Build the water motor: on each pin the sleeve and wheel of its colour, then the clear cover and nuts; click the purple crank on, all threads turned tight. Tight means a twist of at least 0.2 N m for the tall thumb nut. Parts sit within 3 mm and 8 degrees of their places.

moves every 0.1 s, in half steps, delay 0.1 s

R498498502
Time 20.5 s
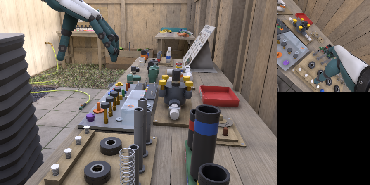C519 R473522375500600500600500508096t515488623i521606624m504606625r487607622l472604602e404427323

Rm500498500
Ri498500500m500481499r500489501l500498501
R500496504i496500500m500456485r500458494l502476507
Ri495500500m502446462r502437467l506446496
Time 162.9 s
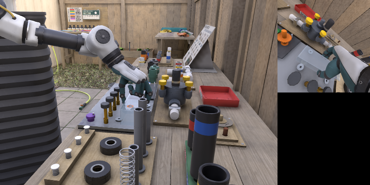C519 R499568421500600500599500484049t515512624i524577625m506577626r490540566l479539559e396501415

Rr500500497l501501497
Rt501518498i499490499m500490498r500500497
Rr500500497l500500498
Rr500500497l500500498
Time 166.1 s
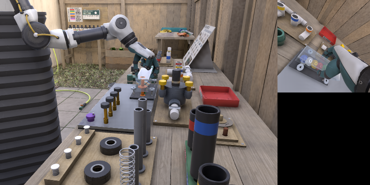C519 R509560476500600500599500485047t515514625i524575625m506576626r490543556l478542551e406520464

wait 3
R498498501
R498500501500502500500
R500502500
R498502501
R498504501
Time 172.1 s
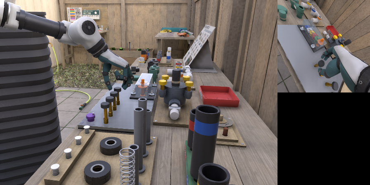C519 R483561440500600500594500533036t515521624i523573625m507573625r490540566l479539560e389489402

R501502502
hold
hold
hold
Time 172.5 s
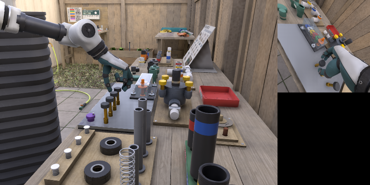C519 R483563440500600500594500533036t515521624i523573625m507573625r490540566l479539560e388490403

Rt500504500i500495500m500495500
hold
Rt500504500i500495500m500495500
Rt500503500i500495500m500495500
Rt500503500i500495500m500495500
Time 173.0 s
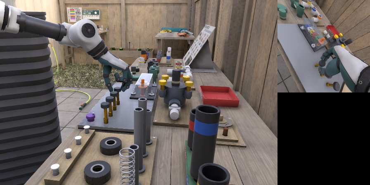C519 R483563440500600500594500533026t515525624i523567625m506567625r490540566l479539560e388490404

Rt500503500i500495500m500495500
Rt500503500i500495500m500498500
Rt500501500i500499500
Rt500506499i500498499m500497499l500500499
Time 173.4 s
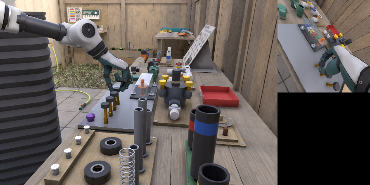C519 R483563440500600500594500533021t515527624i524563626m507563626r490540566l479539560e388490403

Rt501512497i499495498m499495498r500500497l500500497
R499496503t501514496i499494498m499493497l501500497
R499492503i499494498r500500497
R501488502500498500500t501514496i499492498m500492497r500500497l501501498
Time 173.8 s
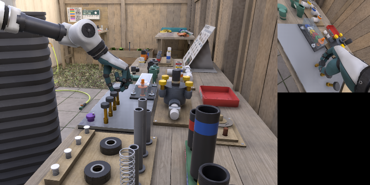C519 R482563440500600500594500533019t516529624i524563625m506563625r490540563l479539557e388490403

R501482502l500500498
R499480504r500500497l500500498
R499480503r500500497l500500498
R501484502
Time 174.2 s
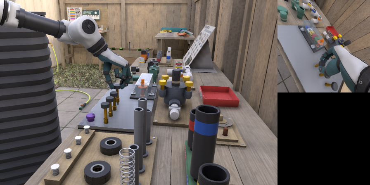C519 R482560440500600500594500534018t516529624i524562625m506562625r490540560l479540554e389487401

R501490502r500501498l500501498
hold
hold
Rr499501499l500501499
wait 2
Rr500502499
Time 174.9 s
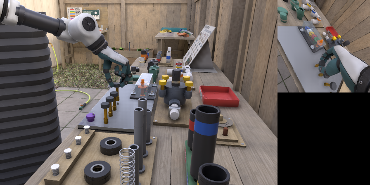C519 R482559440500600500594500534018t516529624i524562625m506562625r490542556l478542551e390484400

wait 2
R521488512500488500500
R541478519500474500500
R563466528498458501500
R575460531498446501500
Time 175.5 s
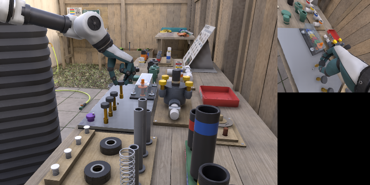C519 R487556442500600500590500544018t516529624i524562625m506562625r490543556l478542551e393486401

R582456533500438500500
R580456529500436500500
R575462526500438500500
R573468525499440498500
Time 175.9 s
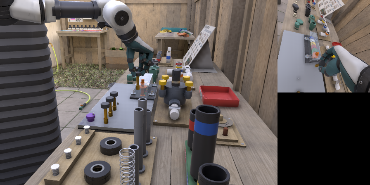C519 R503549447499600499566501575018t516529624i524562625m506562625r490543556l478542551e408492411

R567476527499440498500
R552488532499440498500
R533500539500440500500
R510514541500446500500
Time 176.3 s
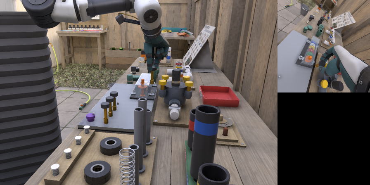C519 R515546452500600500531500595018t516529624i524562625m506562625r490543556l478542551e429495431

R496524536500454500500
R488534526499468498500
R488534515499480498500
R492522507
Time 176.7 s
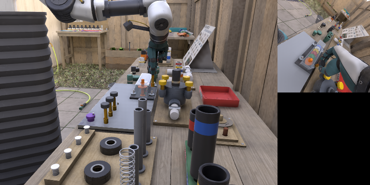C519 R515552459500600500503500600018t516529624i524562625m506562625r490543556l478542551e440492445

hold
hold
Rt500513497m500493498
hold
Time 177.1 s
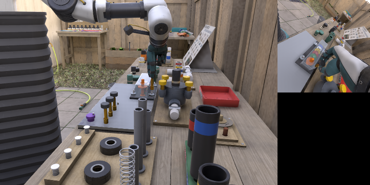C519 R515554459500600500501500600018t516529624i524562625m506562625r490543556l478542551e441492447

hold
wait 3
R496494499
R493494498
hold
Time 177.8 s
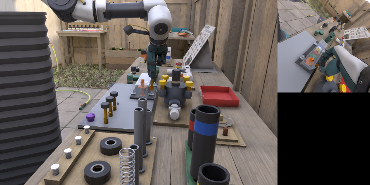C519 R515554459500600500501500600019t515528624i524562625m506562626r490543556l478542551e441492447

hold
hold
R497498503
R497502503
R497504503
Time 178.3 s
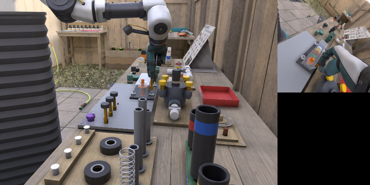C519 R515554459500600500501500600019t515528624i524562625m506562626r490543556l478542551e440492447

R496504501
R496504501
R496506501t501514496
R496508501
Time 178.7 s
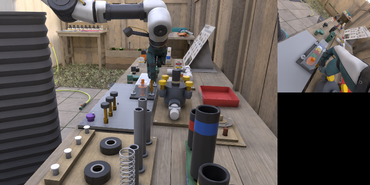C519 R515556459500600500501500600018t515528624i524562625m506562626r490543556l478542551e441492447

R494512502
R494512502
R494514502
hold
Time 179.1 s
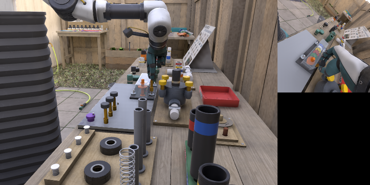C519 R515556459501600500501500600018t515528624i524561625m506562625r490543556l478542551e442491448

hold
R494510502
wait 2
R494502502
R494494502
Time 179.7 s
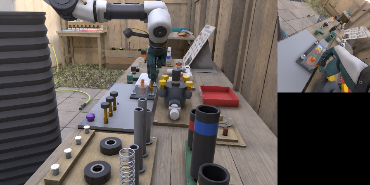C519 R515557459501600500501500600018t515528624i524561625m506561625r490543556l478542551e442491448

R494488502
R496482501
R496482501
hold
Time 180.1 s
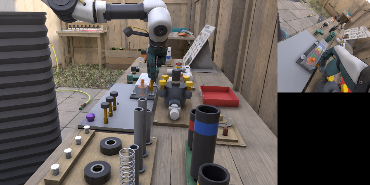C519 R515555459500600500501500600018t515528624i524562625m506562626r490543556l478542551e441492447

hold
hold
hold
hold
hold
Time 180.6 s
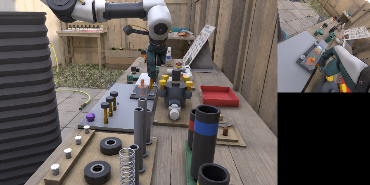C519 R515554459500600500501500600018t515528624i524562625m506562626r490543556l478542551e441492447

R496498499
R495502498
R495504498
R496502499
R496502501
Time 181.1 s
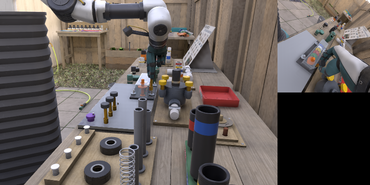C519 R515555458500600500501500600018t515528624i524562625m506562626r490543556l478542551e441492447

R496504501
Rt502515496
R494500502
hold
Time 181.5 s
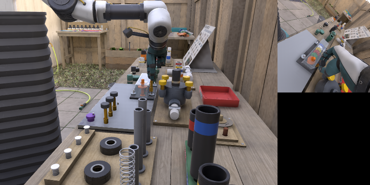C519 R515556458500600500501500600018t515528624i524562625m506562625r490543556l478542551e441492447

hold
hold
R496490501
R494482502
R496482501
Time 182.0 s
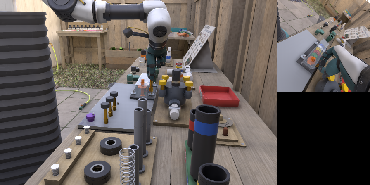C519 R515556458500600500501500600018t516528624i524562625m506562625r490543556l478542551e441492447

hold
hold
hold
hold
hold
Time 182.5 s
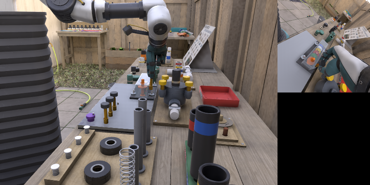C519 R515554458500600500501500600018t516528624i524562625m506562626r490543556l478542551e440492446

hold
R498498505
R500500506
R499500504
hold
R496500501
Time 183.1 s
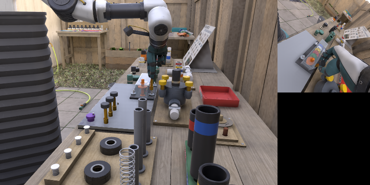C519 R515555459500600500501500600018t516528624i524562625m506562626r490543556l478542551e441492447

R496502501
R496504501
R496502501
hold
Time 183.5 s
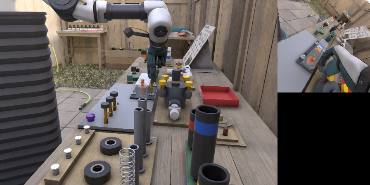C519 R515556459500600500501500600018t516528624i524562625m506562626r490543556l478542551e442491448

Ri498492497
hold
hold
R496500501500514500500
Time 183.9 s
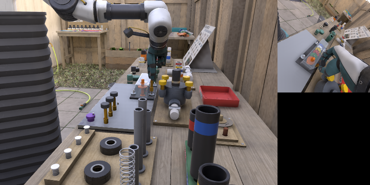C519 R515556459500600500501500600018t516528624i523562625m506562625r490543556l478542551e442491448

R496500501500528500500
R494500500500538500500
R494500500500540500500
R496500501500540500500
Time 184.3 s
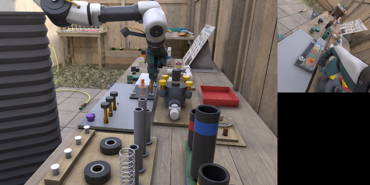C519 R515556459500600500519500598018t516528624i523562625m506562625r490543556l478542551e437495444

R496500501500538500500
R496500501500540500500
R496500501500538500500
R496498501500524500500
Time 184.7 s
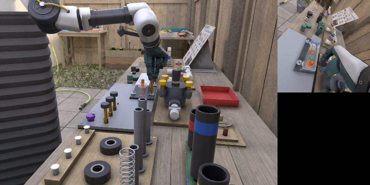C519 R515556459500600500544500590018t516528624i523562625m506562625r490543556l478542551e429500438

R496498501500510500500
hold
hold
hold
R499500503
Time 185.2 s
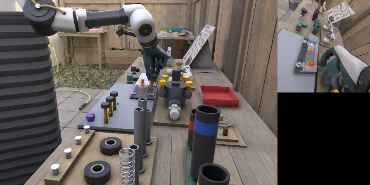C519 R515557459500600500551500586018t516528624i523562625m506562625r490543556l478542551e425502437

R499502503
R499504503
R499502503
R499500503
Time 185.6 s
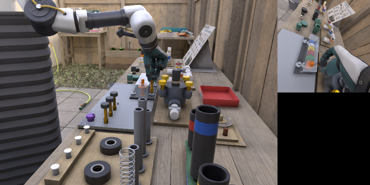C519 R515558459500600500551500586018t516528624i523562625m506562625r490543556l478542551e426502437

hold
hold
hold
R496498501500510500500
R497500503500520500500
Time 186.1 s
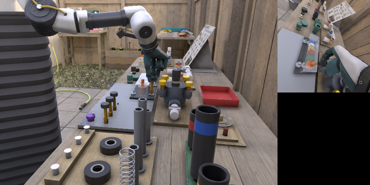C519 R515558459500600500551500586018t516528624i523562625m506562625r490543556l478542551e426502438

R496500501500530500500
R497498503500536500500
R496496501500540500500
R496496501500542500500
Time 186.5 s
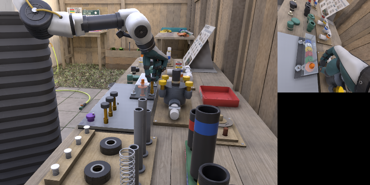C519 R515559459500600500568500574018t515528624i523562625m506562626r490543556l478542551e422504437

R496496501500542500500
R496496501500538500500
R496496501500526500500
hold
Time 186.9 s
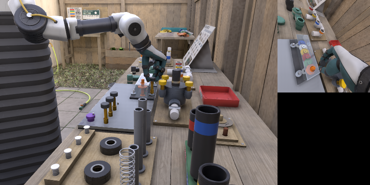C519 R515559459500600500584500554018t515528624i523562625m506562626r490543556l478542551e417508437

hold
hold
R496496501500488500500t501507498i499496499m500496498
R496496501500474500500t499500500i500499500m500499500
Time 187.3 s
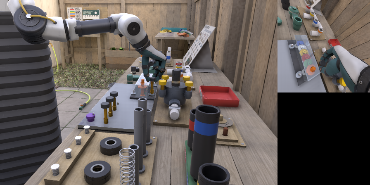C519 R515559459500600500586500552018t515528624i523562625m506562626r490543556l478542551e416509437

R496496501500454500500t500498500i500502500m500502500
R496496501500440500500t500496500i500504500m500504500
R498496501500440500500
R498494501500450500500t500499500m500502500
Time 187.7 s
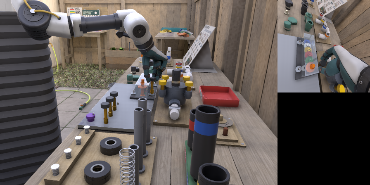C519 R515559459500600500565500576025t515525624i523565625m506566626r490543556l478542551e420505437

R498494501500472500500i500502500m500503500r500499502l500499501
R501494502r500497503l500499504
R518496504500498500500r500498506l500499503
R531494510r500499504l501499505
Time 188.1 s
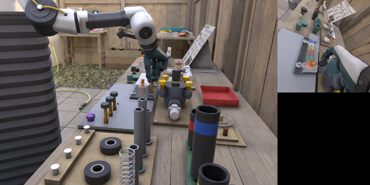C519 R516559459500600500551500586028t515525624i523568626m506569626r490541559l478541554e426502438

R517494517
R487496524m500499500r500500502l501499503
R466496525t502505500r500500502
R457498522t505507500r500500502l500500501
